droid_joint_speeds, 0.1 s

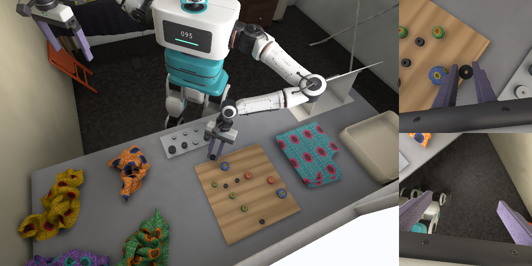R joints -12 131 32 96 -49 98 -155, 385 -356 424, 0 0 -100, 0 -100 0, 128. L joints 85 61 -113 128 -134 63 76, 430 238 65, 41 -3 -91, -7 -100 0, 27. Torso joints 382. Base. Camera 858 283 954, -50 -14 -85, -34 94 5

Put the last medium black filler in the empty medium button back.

[0.00, 0.00, 0.00, 0.00, 0.00, 0.00, 0.00, 0.00, -0.26, -0.47, 0.08, 0.45, -0.35, 0.60, 0.78, 0.84, 0.000, 0.000, 0.000, 0.00]
